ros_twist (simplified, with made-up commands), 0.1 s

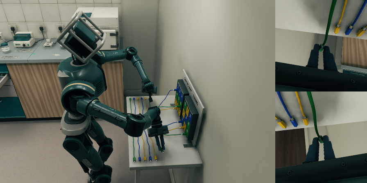R 474 -287 76, 16 -68 -72, 97 22 0, 12. L 473 270 77, 16 69 -71, -98 21 -1, 12. Base. Camera 272 -1084 1016, 6 82 -56, 100 -7 1

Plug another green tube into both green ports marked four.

right_twist: {linear: {x: -0.003, y: 0.028, z: 0.164}, angular: {x: -0.06, y: -0.02, z: 0.69}}
right_gripper: {position: 0.000}
left_twist: {linear: {x: 0.003, y: -0.035, z: 0.174}, angular: {x: 0.02, y: -0.01, z: -0.72}}
left_gripper: {position: 0.000}
cmd_vel: {linear: {x: 0.000, y: 0.000}, angular: {z: 0.00}}
